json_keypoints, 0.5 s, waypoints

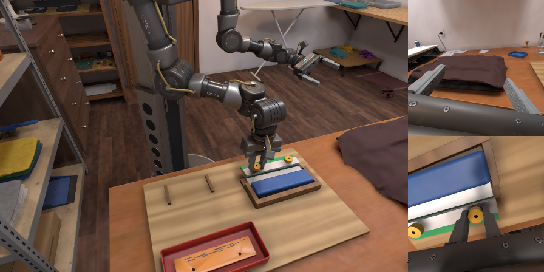R 449 -189 817, 0 0 -100, -70 -71 0, 26. L 529 295 968, 93 -36 -7, -36 -86 -37, 110. Base. Camera 580 -706 1364, -42 65 -64, 84 54 0
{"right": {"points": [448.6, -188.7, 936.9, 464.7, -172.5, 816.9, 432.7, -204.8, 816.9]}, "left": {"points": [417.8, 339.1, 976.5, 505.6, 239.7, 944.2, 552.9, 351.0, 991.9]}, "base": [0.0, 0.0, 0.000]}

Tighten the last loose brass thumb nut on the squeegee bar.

{"right": {"points": [449.2, -188.5, 936.9, 478.8, -183.8, 816.8, 418.8, -191.7, 817.0]}, "left": {"points": [417.8, 339.3, 976.6, 505.5, 239.9, 944.4, 552.9, 351.2, 992.0]}, "base": [0.1, 0.0, 0.001]}
